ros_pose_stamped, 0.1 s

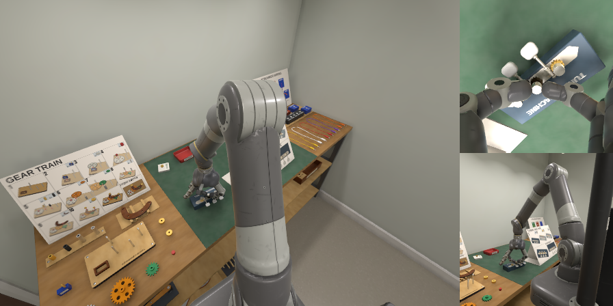R 519 -88 48, 0 0 -100, 73 68 0, 11, tips 0 -17 157, 30 103 173, 0 16 160, -30 104 173. Base. Camera 12 111 766, 65 -40 -65, -53 -85 0
pose: {position: {x: 0.5188, y: -0.0880, z: 0.0480}, orientation: {x: 0.400, y: 0.917, z: 0.001, w: 0.000}}
gripper: {position: 0.0106}
thumb: {thumb_x: 0.0000, thumb_y: -0.0175, thumb_z: 0.1573}
index: {index_x: 0.0303, index_y: 0.1032, index_z: 0.1733}
middle: {middle_x: 0.0000, middle_y: 0.0164, middle_z: 0.1601}
ring: {ring_x: -0.0303, ring_y: 0.1039, ring_z: 0.1727}
base: {forward: 0.0000, left: 0.0000, turn_left: 0.000}

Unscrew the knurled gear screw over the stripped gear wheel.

pose: {position: {x: 0.5195, y: -0.0875, z: 0.0482}, orientation: {x: 0.597, y: 0.802, z: 0.000, w: 0.001}}
gripper: {position: 0.0149}
thumb: {thumb_x: 0.0000, thumb_y: -0.0203, thumb_z: 0.1568}
index: {index_x: 0.0303, index_y: 0.1103, index_z: 0.1687}
middle: {middle_x: 0.0000, middle_y: 0.0185, middle_z: 0.1596}
ring: {ring_x: -0.0303, ring_y: 0.1051, ring_z: 0.1725}
